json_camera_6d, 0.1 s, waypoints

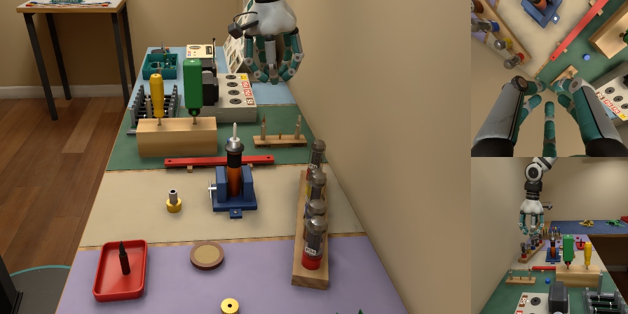R 84 -175 802, 14 83 54, 16 -56 82, 30, tips 0 -23 146, 22 -7 147, 14 19 147, -13 18 147, -22 -7 146. Base. Camera 506, 2 -84 -54
{"arm": {"position": [0.084, -0.175, 0.802], "rotation": [-0.978, 0.027, 0.205, 0.156, -0.557, 0.816], "gripper": 0.030, "thumb": [0.000, -0.023, 0.146], "index": [0.022, -0.007, 0.147], "middle": [0.014, 0.019, 0.147], "ring": [-0.013, 0.018, 0.147], "little": [-0.022, -0.007, 0.146]}, "base": [0.000, 0.000, 0.000]}

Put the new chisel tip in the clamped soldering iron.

{"arm": {"position": [0.129, -0.192, 0.862], "rotation": [-0.981, 0.034, 0.193, 0.142, -0.559, 0.817], "gripper": 0.030, "thumb": [0.000, -0.024, 0.146], "index": [0.023, -0.007, 0.146], "middle": [0.014, 0.020, 0.146], "ring": [-0.013, 0.018, 0.147], "little": [-0.022, -0.007, 0.146]}, "base": [0.000, 0.000, 0.000]}
